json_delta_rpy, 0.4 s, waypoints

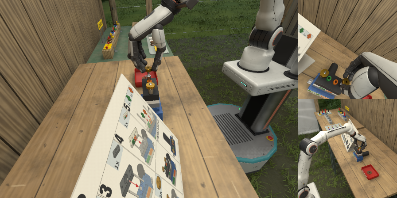R 741 200 189, -1 0 -100, 97 -23 -1, 21, tips 22 44 177, 30 86 178, 6 87 178, -18 80 173, -39 83 155. Camera 826 693 439, -12 -77 -63, -98 20 -6

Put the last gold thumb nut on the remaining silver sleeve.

{"arm": {"position": {"x": 2.5, "y": 0.3, "z": -0.2}, "grip": 0.04, "thumb": {"thumb_x": 0.0, "thumb_y": 9.2, "thumb_z": -1.9}, "index": {"index_x": -0.9, "index_y": -5.8, "index_z": -1.3}, "middle": {"middle_x": -0.4, "middle_y": -3.8, "middle_z": -2.0}, "ring": {"ring_x": 0.0, "ring_y": -0.1, "ring_z": 0.0}, "little": {"little_x": 0.0, "little_y": -0.1, "little_z": 0.0}}}
